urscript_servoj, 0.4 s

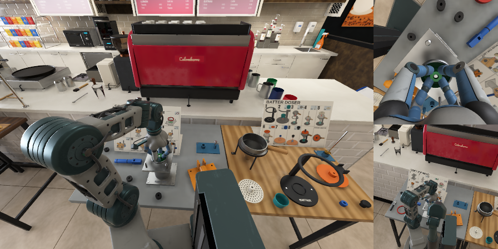R joints 66 53 -10 127 0 63 -17, 2 -383 160, 0 -1 -100, -19 -98 1, 20, tips 0 -19 157, 20 0 157, 0 20 157, -20 0 156. Torso joints 560. Base. Head -98 39. Camera -72 78 723, -10 -77 -64, -99 13 0
servoj([1.1530, 0.9180, -0.1791, 2.2108, -0.0070, 1.1032, -0.3009])
rq_move(223)
set_thumb([0.000, -0.019, 0.157])
set_index([0.020, 0.000, 0.157])
set_middle([0.000, 0.020, 0.157])
set_ring([-0.020, 0.000, 0.156])
set_torso([0.560])
set_base([0.000, 0.000, 0.0000])
set_head([-1.7041, 0.6886])

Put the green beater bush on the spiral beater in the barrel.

servoj([1.1520, 0.9182, -0.1804, 2.2110, -0.0080, 1.1037, -0.2997])
rq_move(211)
set_thumb([0.000, -0.024, 0.157])
set_index([0.025, 0.000, 0.157])
set_middle([0.000, 0.025, 0.157])
set_ring([-0.025, 0.000, 0.157])
set_base([0.000, 0.000, -0.0002])
